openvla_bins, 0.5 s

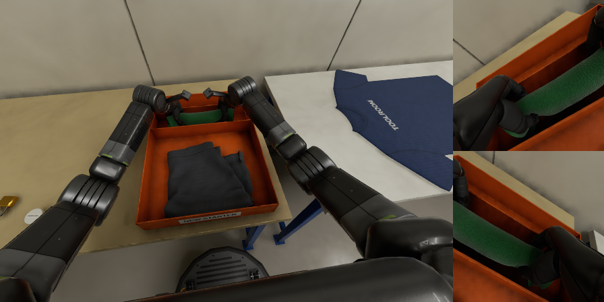R -19 -141 772, -17 63 75, -19 -77 61, 17, tips 15 29 124, 21 61 126, 4 61 125, -13 56 122, -28 57 109. L -185 -122 757, 18 59 79, 9 79 -61, 12, tips 16 -30 125, 22 -58 126, 4 -57 126, -13 -52 122, -28 -53 109. Base. Head -8 52. Camera 586, 0 -59 -81

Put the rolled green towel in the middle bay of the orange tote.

128 133 136 128 128 128 39 128 128 128 128 128 128 128 128 128 128 128 128 128 128 128 128 133 137 127 128 128 0 128 128 128 128 128 128 128 128 128 128 128 128 128 128 128 128 128 128 128 128
